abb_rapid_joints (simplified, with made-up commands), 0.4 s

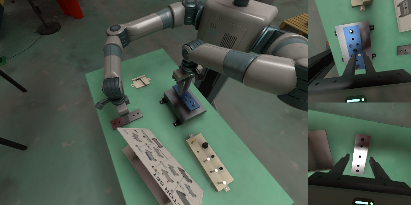R joints 84 28 -87 80 -96 89 72, 701 -171 49, 0 0 -100, -35 -94 0, 78. L joints 112 14 -105 125 -77 70 -5, 413 -4 144, 0 0 -100, 93 -36 0, 26. Torso joints 692. Base. Camera 843 190 741, -39 -37 -84, -67 74 -1
T_ROB_R: MoveAbsJ [83.8,28.4,-86.7,80.3,-95.8,89.1,72.2], v10, fine, tool0;
T_ROB_R: g_MoveTo 77.9;
T_ROB_L: MoveAbsJ [112.1,14.4,-104.9,125.3,-77.3,70.4,-5.1], v10, fine, tool0;
T_ROB_L: g_MoveTo 26.4;
Set_torso [692.5];
Set_base [0.0,0.0,0.0];

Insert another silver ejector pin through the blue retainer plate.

T_ROB_R: MoveAbsJ [83.8,28.4,-86.7,80.2,-95.8,89.1,72.1], v10, fine, tool0;
T_ROB_L: MoveAbsJ [113.9,27.4,-105.0,123.0,-73.9,75.6,-20.4], v300, fine, tool0;
Set_base [0.0,0.2,0.0];
